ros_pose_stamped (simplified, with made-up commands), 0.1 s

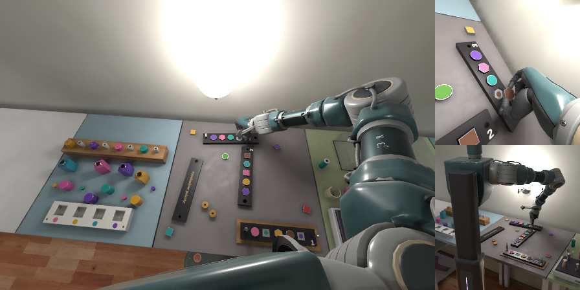R 587 -213 43, 0 0 -100, 95 31 0, 13, tips 18 28 106, 18 67 107, 6 45 63, -10 42 56, -22 42 51. Base. Camera 122 -15 753, 52 -9 -85, -17 -99 0
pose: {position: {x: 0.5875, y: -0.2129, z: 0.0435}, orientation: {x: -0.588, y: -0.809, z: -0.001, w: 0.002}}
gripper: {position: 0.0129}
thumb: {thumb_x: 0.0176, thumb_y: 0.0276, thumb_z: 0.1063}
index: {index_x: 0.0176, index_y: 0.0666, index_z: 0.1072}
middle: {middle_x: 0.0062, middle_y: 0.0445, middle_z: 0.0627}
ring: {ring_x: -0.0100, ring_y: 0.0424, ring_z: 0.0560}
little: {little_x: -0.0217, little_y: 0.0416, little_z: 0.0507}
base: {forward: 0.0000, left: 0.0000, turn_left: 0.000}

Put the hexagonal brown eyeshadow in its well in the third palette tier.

pose: {position: {x: 0.5874, y: -0.2034, z: 0.0307}, orientation: {x: -0.573, y: -0.819, z: -0.001, w: 0.003}}
gripper: {position: 0.0000}
thumb: {thumb_x: 0.0181, thumb_y: 0.0325, thumb_z: 0.1039}
index: {index_x: 0.0185, index_y: 0.0609, index_z: 0.1050}
middle: {middle_x: 0.0062, middle_y: 0.0446, middle_z: 0.0626}
ring: {ring_x: -0.0105, ring_y: 0.0419, ring_z: 0.0565}
little: {little_x: -0.0213, little_y: 0.0416, little_z: 0.0505}
